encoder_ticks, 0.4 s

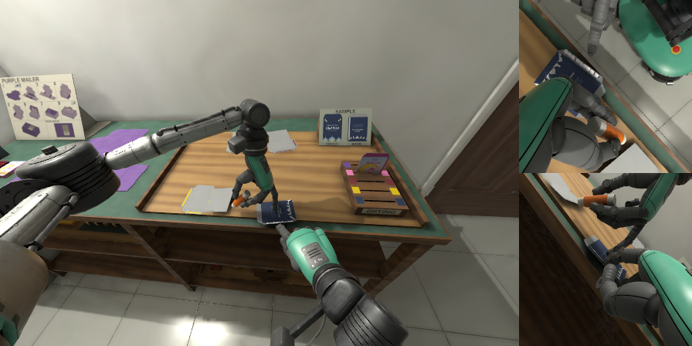R joints 23 31 -57 137 -10 -63 31, 395 39 771, 38 14 -91, 71 59 39, 0, tips 33 78 94, 29 110 121, 6 40 64, -9 37 59, -22 38 54. L joints 89 43 -76 95 91 -103 -34, 469 195 827, -22 60 -77, 9 80 59, 12, tips 16 -32 124, 21 -59 127, 4 -58 126, -20 -137 104, -20 -37 55. Torso joints 158. Base. Head 18 29. Camera 189 28 1204, 69 27 -67, 30 -95 -7
2307,2404,1403,3604,1938,1331,2397,0,33,78,94,29,110,121,6,40,64,-9,37,59,-22,38,54,3065,2534,1179,3128,3080,878,1657,12,16,-32,124,21,-59,127,4,-58,126,-20,-137,104,-20,-37,55,158,0,0,2048,2254,2381

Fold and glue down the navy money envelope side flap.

2307,2401,1402,3597,1936,1337,2397,0,33,78,95,29,110,121,6,40,64,-9,37,59,-21,38,54,3065,2524,1170,3118,3074,868,1660,0,17,-43,121,21,-51,124,4,-53,123,-22,-139,102,-20,-37,55,158,0,0,2048,2253,2381
